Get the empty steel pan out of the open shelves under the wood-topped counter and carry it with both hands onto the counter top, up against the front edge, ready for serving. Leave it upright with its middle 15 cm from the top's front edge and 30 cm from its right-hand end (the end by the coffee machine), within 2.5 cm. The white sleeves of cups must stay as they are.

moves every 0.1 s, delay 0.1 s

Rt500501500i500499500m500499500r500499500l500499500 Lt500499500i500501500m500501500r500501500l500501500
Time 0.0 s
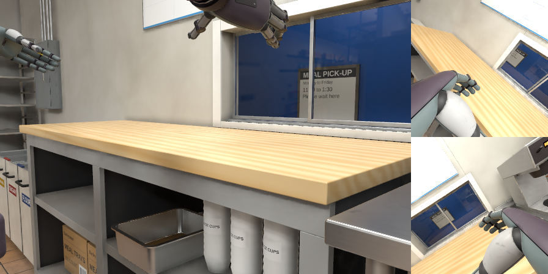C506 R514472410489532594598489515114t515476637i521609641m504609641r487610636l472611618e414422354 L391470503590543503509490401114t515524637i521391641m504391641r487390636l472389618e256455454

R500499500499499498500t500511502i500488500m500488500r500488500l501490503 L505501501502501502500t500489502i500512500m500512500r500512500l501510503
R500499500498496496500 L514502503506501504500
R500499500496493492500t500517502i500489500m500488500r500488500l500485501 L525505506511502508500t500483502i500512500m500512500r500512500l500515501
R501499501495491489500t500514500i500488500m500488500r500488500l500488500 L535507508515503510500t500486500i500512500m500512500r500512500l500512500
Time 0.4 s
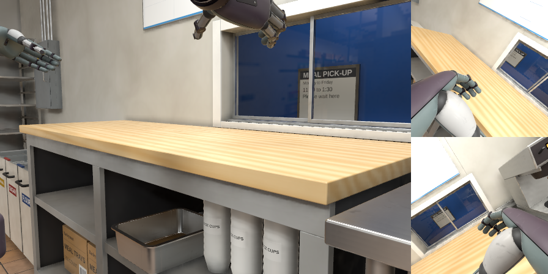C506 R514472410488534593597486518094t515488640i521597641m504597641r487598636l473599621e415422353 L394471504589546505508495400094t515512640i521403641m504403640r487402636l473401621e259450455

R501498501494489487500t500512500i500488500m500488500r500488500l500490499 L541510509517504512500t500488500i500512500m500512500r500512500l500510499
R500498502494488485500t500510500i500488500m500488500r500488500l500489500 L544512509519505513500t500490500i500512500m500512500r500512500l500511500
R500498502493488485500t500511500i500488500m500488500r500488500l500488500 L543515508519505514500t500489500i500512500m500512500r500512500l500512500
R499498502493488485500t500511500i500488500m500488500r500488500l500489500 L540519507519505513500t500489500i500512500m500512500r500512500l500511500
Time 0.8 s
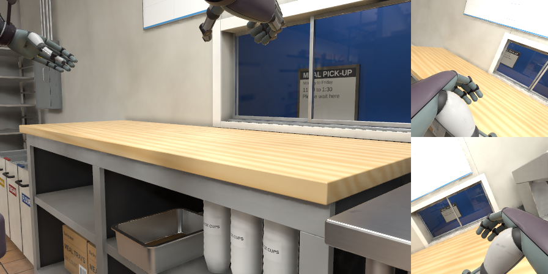C506 R514472410483542589591473531064t515503640i521582641m504582641r488583636l473583621e419423353 L407475507582557510502515401064t515497640i521418641m504418641r488417636l473417621e274435458

R498498502494489487500t500502500i500498500m500499500r500495500l500497500 L533522506518504512500t500497500i500502500m500501500r500505500l500503500
R498498502495491489500t500513499i500494499m500498499r500497500l500498500 L526522504515504509500t501487499i500506499m500502499r500503500l500502500
R498499501497494492500t500498500i500497500m500497500r500498500l500498500 L517518502511503506500t500502500i500502500m500503500r500502500l500502500
Rt500499500i500496500m500495500l500498500 Lt500501500m500505500l500502500
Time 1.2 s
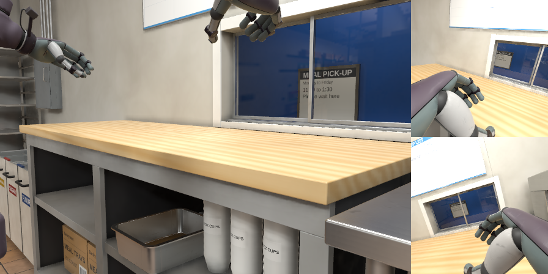C506 R514472410479550584583464542046t515514639i521574640m504577640r488576636l473578621e422424353 L416482509575564517495531405046t516486639i521426640m504424640r488424636l473422621e288427462

Rt500498500i500498500m500499500 Lt500503500i500502500m500501500
Rt501516498i500491498m500497499 Lt501484498i500510498m500503499
Rt500499500i500499500m500499500 L499500500t500501500i500501500m500501500
Rt500506500i500497500m500496500 Lt500494500i500503500m500504500
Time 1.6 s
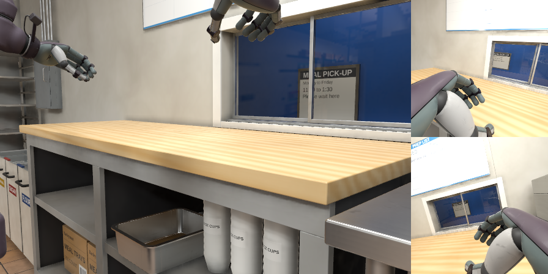C506 R514472410479550584582462543036t516519639i521568639m504573640r488574636l473577621e422424353 L417484509575564518494533406036t516481639i521433639m504427640r488426636l473423621e290426463

Rt499491501i500506501m500501501 Lt499509501i500494501m500499501
Rt500496500
hold
R498498501 L498500501500500501500t500502500
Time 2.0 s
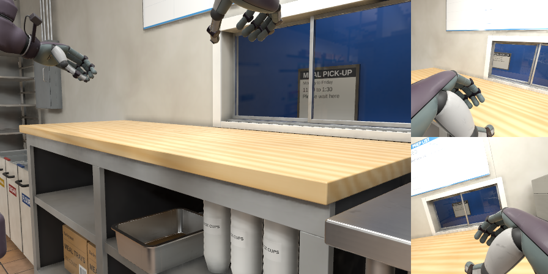C506 R514472410479550584582462543047t515511640i521573640m504573641r488574636l473577621e422424353 L417484509575564518494533406047t515489640i521427640m504427641r488426636l473423621e290426463

hold
hold
R498499500 L498499500
hold
hold
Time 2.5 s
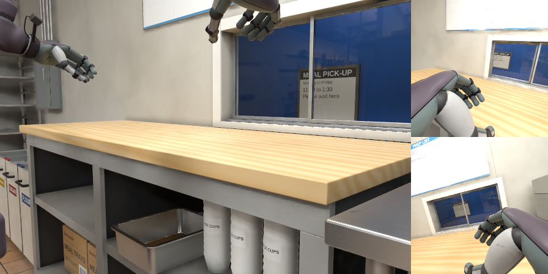C506 R514472411479550584582462543048t515510640i521573640m504574641r488574636l473577621e422424354 L417484509574565518494533406048t515490640i521427640m504427641r488426636l473423621e290426463

hold
L499500500
R499501500 L499502500
R499504500e500505500 L499505500e500505501
R499508500e500510500 L499509500e499510501
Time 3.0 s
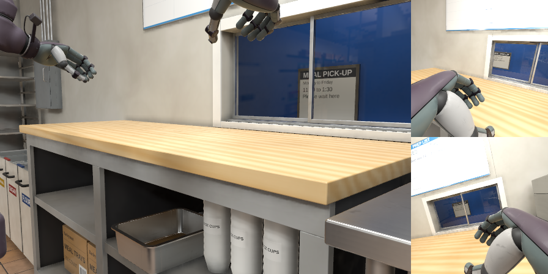C506 R514472410479550584582462543048t515510640i521573640m504574641r488574636l473577621e422424353 L417484509574565518494533406048t515490640i521427640m504427641r488426636l473423621e290427463

R499513500e500515500 L499513500e499516500
R499517500e500519500 L499517500e499519500
R499521500e500523500 L499522500e499523500
R499526500e500526500 L499526500e500526500
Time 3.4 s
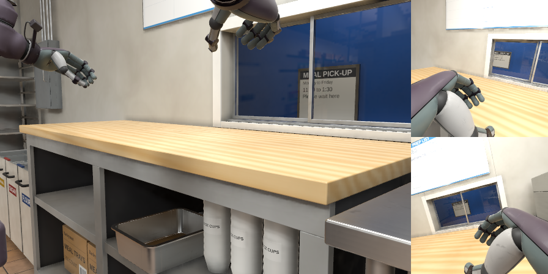C506 R514477410479550584582462543048t515510640i521573640m504574641r488574636l473577621e422430353 L417489509574565518494533406048t515490640i521427640m504427641r488426636l473423621e290432463

R499530500e501528500 L499530501e501528500
R499534500e502529500 L499534501e502528501
R499533500e502530500 L499534500e502528501
R499532500e501530500 L499533500e502529501
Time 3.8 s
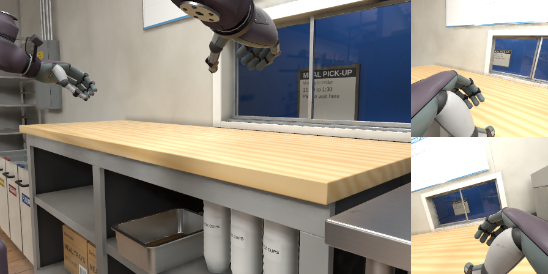C506 R514488410479550584582463543048t515510640i521573640m504574641r488574636l473577621e422439353 L417499509574565518494533406048t515490640i521427640m504427641r488426636l473423621e290441463

R499530500e500530500 L499531500e501529500
R499529500499500500500e500530500 L499530500e500529500
R499529500e500529500 L499529500e500529500
R499527500e500529500 L499527500e499529500
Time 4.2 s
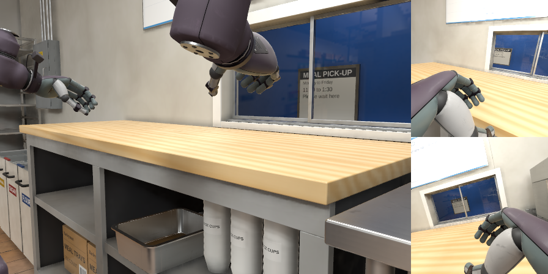C506 R514497410479551584582463543048t515510640i521573640m504574641r488574636l473577621e423448353 L417509509574565518494533406048t515490640i521427640m504427641r488426636l473423621e291450463

R499527500e500529500 L499528500e500529500
R499528500e500529500 L499528500e500529500
R499528500e500529500 L499528500e500529500
R499527500e500529500 L499528500e500529500
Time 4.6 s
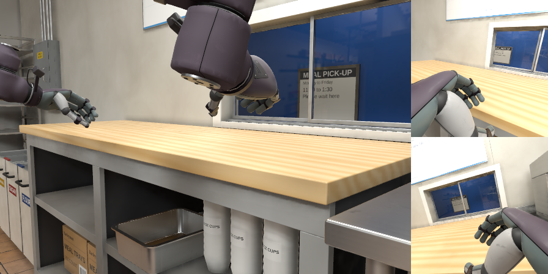C506 R514506410479551583582463543048t515510640i521573640m504574641r488574636l473577621e422457353 L417518509574565518494533406048t515490640i521427640m504427641r488426636l473423621e291459463

R499528500e500529500 L499529500e500529500
R499527500e500529500 L499528500e500529500
R499527500e500529500 L499528500e500529500
R499527501e500529500 L499527500e500529500
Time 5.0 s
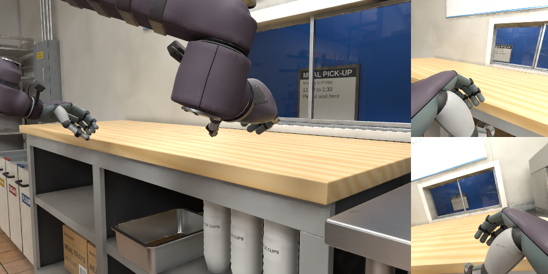C506 R514515410479551583582463543048t515510640i521573640m504574641r488574636l473577621e422466353 L417527509574565518494533406048t515490640i521427640m504427641r488426636l473423621e291468463

R499527500e500529500 L499527500e499529500
R499529500e501529500 L499529500e500529500
R499529500e501529500 L499529500e500529500
R499528500e500529500 L499529500e500529500
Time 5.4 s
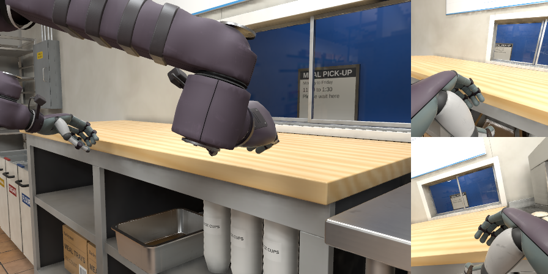C506 R514524410479551583582463543048t515510640i521573640m504574641r488574636l473577621e422475353 L417536509574565518494533406048t515490640i521427640m504427641r488426636l473423621e291477463

R499529500e501529500 L499529500e501529500
R499528500e500529500 L499528500e500529500
R499527500e500529500 L499528500e500529500
R499528500e500529500 L500529500e500529500
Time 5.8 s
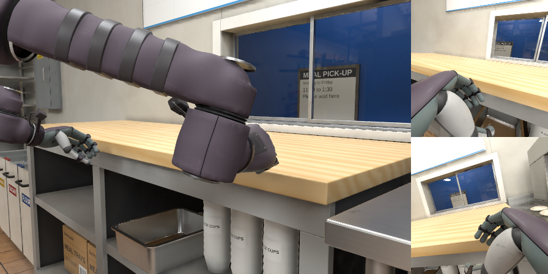C506 R514534410479551583582463543048t515510640i521573640m504574641r488574636l473577621e422484353 L417546509574565518494533406048t515490640i521427640m504427641r488426636l473423621e291486463

R499527500e500529500 L499528500e500529500
R499528500e501529500 L499528500e500529500
R499527500e500529500 L499527500e499529500
R499528500e501529500 L499529500e500529500
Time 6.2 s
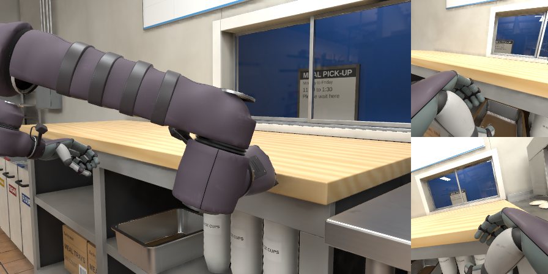C506 R514542410479551583582463543048t515510640i521573640m504574641r488574636l473577621e422493353 L417554509574565518494533406048t515490640i521427640m504427641r488426636l473423621e290495463

R499528500e501529500 L500529500e501529500
R499528500e501529500 L500529500e500529500
R499528500e501529500 L499529500e500529500
R499527500e500529500 L499527500e499529500
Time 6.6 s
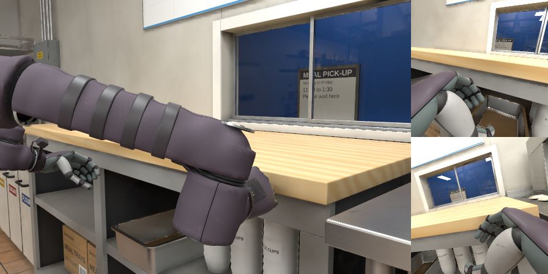C506 R513551410479551583582463543048t515510640i521573640m504574641r488574636l473577621e422502353 L417563509574565518494533406048t515490640i521427640m504427641r488426636l473423621e291504464

R499528500e501529500 L499528500e500529500
R499528500e501529500 L499528500e500529500
R500528500e501529500 L499528500e500529500
R500527500e501529500 L499527500e500529499
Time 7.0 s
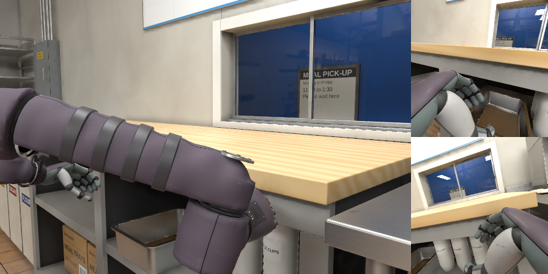C506 R513560410479551583582463543048t515510640i521573640m504574641r488574636l473577621e422511353 L417572509574565518494533406048t515490640i521427640m504427641r488426636l473423621e291513464

R499526500e500529500 L499527500e499529499
R499524500e499529500 L500525500e498530499
R499521500e498528500 L500522500e497529499
R499517500e499523500 L500517500e498524499
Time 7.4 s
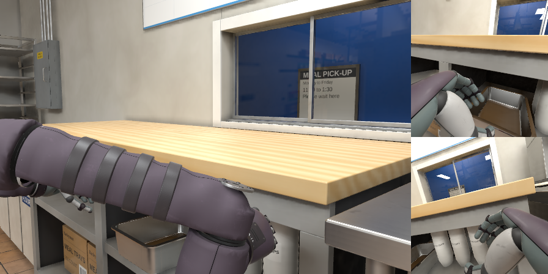C506 R514568410479551583582463543048t515510640i521573640m504574641r488574636l473577621e422520354 L417580509574565518494533406048t515490640i521427640m504427641r488426636l473423621e290522463

R499513500e500516500 L499513500e498517499
R499508500e500510500 L499508500e499510500
hold
hold
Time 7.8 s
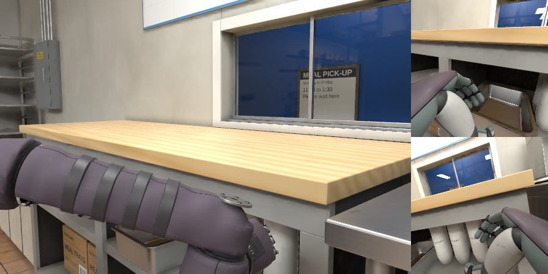C506 R513571410479551583582463543048t515510640i521573640m504574641r488574636l473577621e422524354 L417584509574565518494533406048t515490640i521427640m504427641r488426636l473423621e290527463

hold
hold
R495503510500498499500 L502503502504502502500
R490506521499497498500 L506506503508504505500
R482510536497495496500 L511510505513506509500
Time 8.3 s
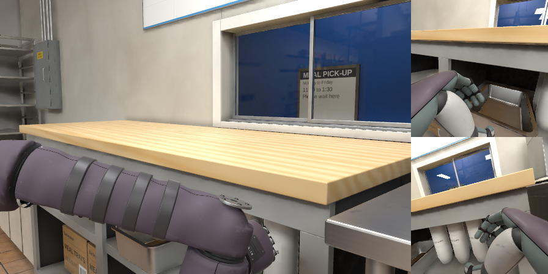C506 R512572412478551583581462544048t515510640i521573640m504574641r488574636l473577621e422524354 L417584509573566519492536407048t515490640i521427640m504427641r488426636l473423621e291526464

R477513546496494494500 L514513506516507511500
R472516555495492493500 L517516507518508513500
R470517559495491492500 L520519508519508513500
R468518562495490492500 L523523511520509514500
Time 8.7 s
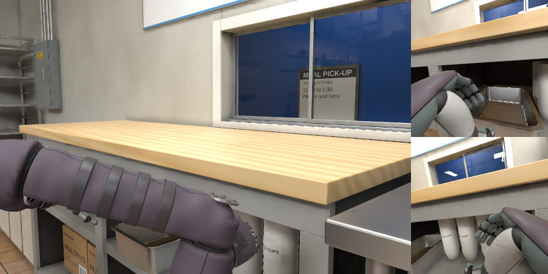C506 R505577428476556579575459552048t515510640i521573640m504574641r488574636l473577621e420523355 L422589512566571526479550416048t515490640i521427640m504427641r488426636l473423621e299523467

R468518563495490491500 L525527513520509514500
R468518564494490491500 L524528513521509513500
R468518563494490490500 L521529512521509513500
R468517560494490490500 L516526509520510512500
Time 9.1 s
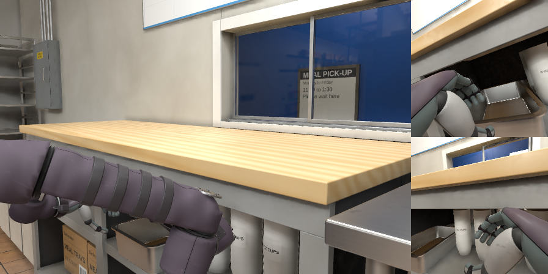C506 R495583447473563573565456562048t515510640i521573640m504574641r488574636l473577621e422523357 L429598517557574536462562431048t515490640i521427640m504427641r488426636l473423621e314521472

R470516554495490490500 L512524507519510511500
R475512545496492491500 L508520505517508509500
R480509535497493492500 L506516504514506507500
R487505522 L504509502509504505500
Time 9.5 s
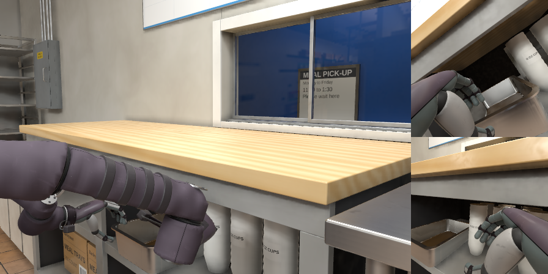C506 R487589462473569567554453570048t515510640i521573640m504574641r488574636l473577621e425524359 L432605519553572544449569448048t515490640i521427640m504427641r488426636l473423621e323521476

hold
L500501500
hold
hold
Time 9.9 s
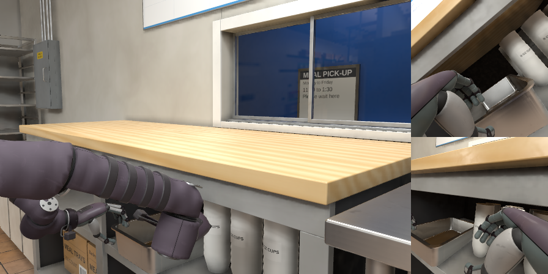C506 R485589465473571566551453572048t515510640i521573640m504574641r488574636l473577621e426524360 L433606520552572546446569452048t515490640i521427640m504427641r488426636l473423621e325521476

hold
hold
R500499499
R501499499 L500499499
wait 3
L499499500
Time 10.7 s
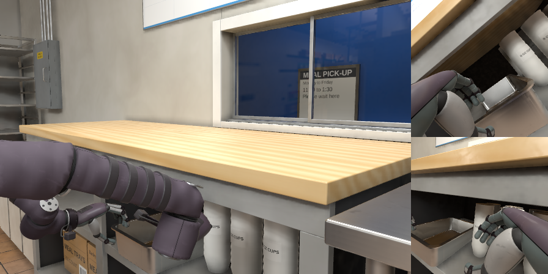C506 R485589465473571566551453572048t515510640i521573640m504574641r488574636l473577621e426524360 L433606520552572546446569452048t515490640i521427640m504427641r488426636l473423621e325521476

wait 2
L505507505
L510514510500501500500m500501500r500503500l500504500
L515520514t501491499i500504499m500503499
L516522514t500495500i500504500m500505500r500505500l500504500
L515520513t500496500i500504500m500505500r500505500l500504500
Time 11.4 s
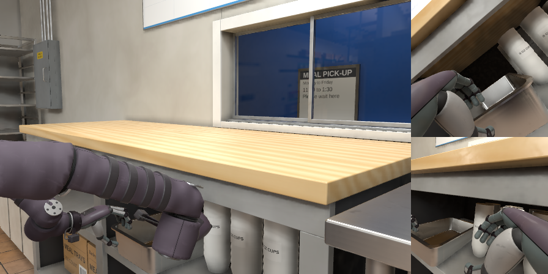C506 R485589465473571566551453572048t515510640i521573640m504574641r488574636l473577621e426524360 L436610523552572546446569452042t515486639i521429640m504428640r488428636l473426621e332522479

L512518511t499499500i500503500m500504500
L508511508t500495499m500501499
L504506504t501482497i500508498m500504499
Lt500496500i500502500m500501500
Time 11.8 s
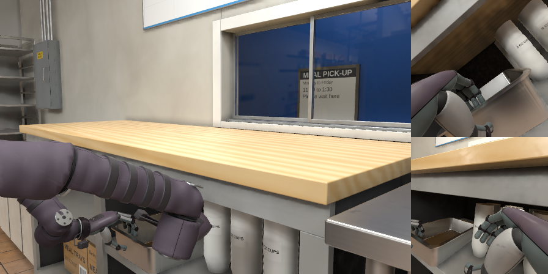C506 R485589465473571566551453572048t515510640i521573640m504574641r488574636l473577621e426524360 L440616526552572545446569452034t515481639i521433640m504433640r488433636l473430621e339524482

Lt501490498i500506499m500505499r500506500l500506500
Lt499501502i500501502m500504501r500505500l500505500
Li500502501r500505500l500505500
Lt499501502i500502501m500503501r500505500l500505500
